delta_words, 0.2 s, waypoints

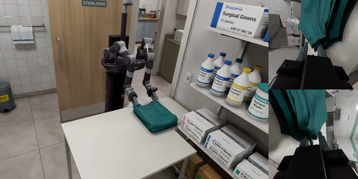R 118 941 1407, 44 41 -80, 20 -91 -35, 36. L 313 941 1529, 45 40 -80, -19 92 35, 36. Base. Camera 1815, 5 48 87, 99 -10 0

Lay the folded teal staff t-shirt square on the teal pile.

R left 5 up 1 away 8 tipaway 0 L left 4 up 1 away 9 tipaway 0 B500500500
